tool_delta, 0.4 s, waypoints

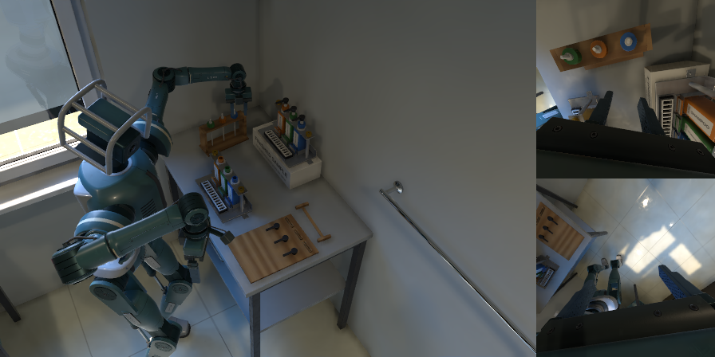R -167 1123 780, 0 100 0, -11 0 -99, 110. L -114 1413 1761, 0 100 0, 99 0 14, 44. Base. Camera 1640, 1 72 69, 100 -1 0

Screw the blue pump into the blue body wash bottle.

R500500500 L590484519500500453500
